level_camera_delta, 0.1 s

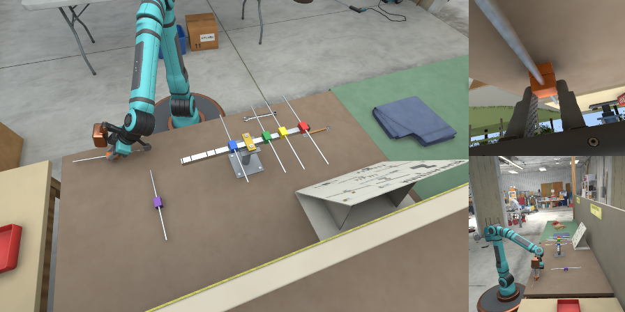R -477 757 465, -72 68 -16, 22 0 -98, 24. Camera 788, 2 85 52, 100 -3 0

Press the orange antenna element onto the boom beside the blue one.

R500500500500500500476
